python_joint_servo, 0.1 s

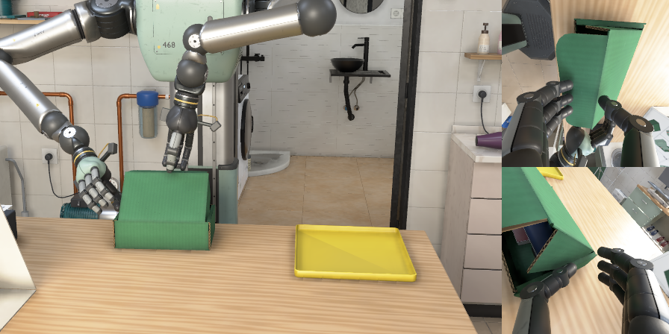R joints 50 64 -102 118 12 -18 116, 494 -136 92, 62 57 -53, 78 -43 45, 31, tips 0 -22 142, 23 27 146, 0 27 146, -23 27 147. L joints 94 23 -103 119 -66 -8 4, 422 3 180, 8 -21 -97, 100 2 8, 38, tips 0 29 145, 23 -27 146, 0 -27 147, -23 -27 147. Torso joints 892. Base. Camera 2025 313 595, -97 -7 -25, -7 100 1
right.servo_j([0.874, 1.120, -1.782, 2.057, 0.210, -0.321, 2.026])
right.gripper.move(0.031)
right.move_thumb(0.000, -0.022, 0.142)
right.move_index(0.023, 0.027, 0.146)
right.move_middle(0.000, 0.027, 0.146)
right.move_ring(-0.023, 0.027, 0.147)
left.servo_j([1.642, 0.405, -1.803, 2.070, -1.154, -0.137, 0.073])
left.gripper.move(0.038)
left.move_thumb(0.000, 0.029, 0.145)
left.move_index(0.023, -0.027, 0.146)
left.move_middle(0.000, -0.027, 0.147)
left.move_ring(-0.023, -0.027, 0.147)
torso.move(0.892)
base.move(0.000, 0.000, 0.000)

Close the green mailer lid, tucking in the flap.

right.servo_j([0.872, 1.111, -1.784, 2.039, 0.207, -0.324, 2.025])
right.gripper.move(0.039)
right.move_thumb(0.000, -0.031, 0.145)
left.servo_j([1.620, 0.378, -1.850, 2.124, -1.146, -0.345, 0.125])
left.gripper.move(0.039)
left.move_ring(-0.023, -0.028, 0.146)
torso.move(0.891)
